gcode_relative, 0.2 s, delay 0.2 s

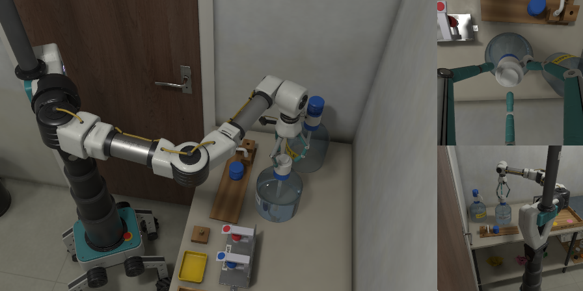R 690 -304 302, 2 1 -100, 86 50 2, 70, tips 0 -41 200, 36 21 200, -36 21 200. Base. Camera 191 -1153 1531, 19 61 -77, 95 -31 -1

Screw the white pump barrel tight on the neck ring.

G91 G1 X-0.2 Y-0.7 Z0.3 A0.1 B0.3 C25.5 S70.0
